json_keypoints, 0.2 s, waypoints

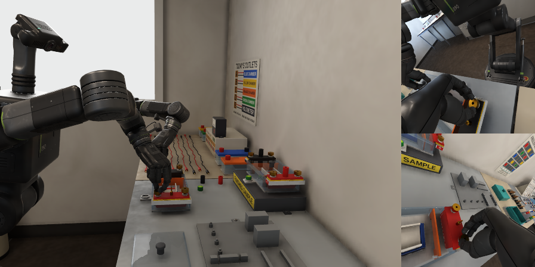R 454 -111 95, -1 0 -100, 72 -69 0, 11, tips 20 34 125, 24 59 125, 6 60 125, -10 40 66, -22 39 60. L 454 136 96, 0 1 -100, 68 73 0, 18, tips 15 -33 124, 24 -60 125, 7 -71 130, -10 -40 66, -22 -39 60. Base. Camera 452 -1005 442, 14 97 -19, 99 -14 3
{"right": {"points": [455.1, -110.5, 214.7, 443.0, -100.1, 94.8, 465.5, -121.6, 94.7], "thumb": [19.6, 33.6, 124.5], "index": [23.8, 59.1, 125.4], "middle": [6.2, 60.3, 125.3], "ring": [-9.8, 40.3, 66.2], "little": [-21.7, 39.3, 59.7]}, "left": {"points": [454.1, 134.6, 216.1, 466.6, 149.5, 96.2, 440.9, 121.7, 96.0], "thumb": [14.7, -32.8, 124.3], "index": [23.7, -60.4, 125.3], "middle": [7.2, -70.8, 130.1], "ring": [-9.7, -40.3, 65.7], "little": [-21.6, -39.0, 59.7]}, "base": [0.0, 0.0, 0.000]}

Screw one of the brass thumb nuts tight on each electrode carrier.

{"right": {"points": [453.5, -110.8, 215.7, 438.4, -107.1, 95.8, 467.4, -114.0, 95.7], "thumb": [17.0, 33.6, 124.5], "index": [23.8, 60.2, 125.4], "middle": [6.2, 57.8, 124.7], "ring": [-9.9, 39.6, 65.6], "little": [-21.4, 39.8, 59.6]}, "left": {"points": [452.6, 135.4, 216.1, 456.7, 153.5, 96.2, 448.8, 118.2, 96.1], "thumb": [14.8, -32.7, 124.2], "index": [23.4, -60.6, 125.1], "middle": [6.7, -65.3, 127.7], "ring": [-9.8, -40.4, 65.6], "little": [-21.2, -38.9, 59.6]}, "base": [0.1, -0.1, 0.000]}
